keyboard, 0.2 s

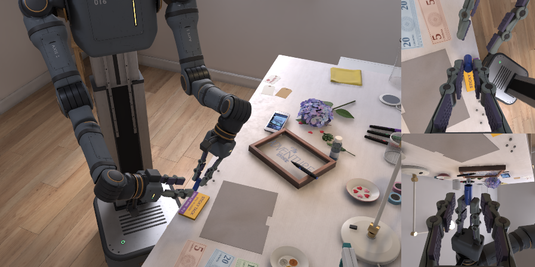R -57 804 801, 75 48 45, -50 -4 87, 40. L -5 798 832, -43 88 -22, -78 -23 58, 14. Camera 990, 0 61 79, 100 1 0

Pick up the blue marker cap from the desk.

R> d6 f3 w4 l1 L> x14
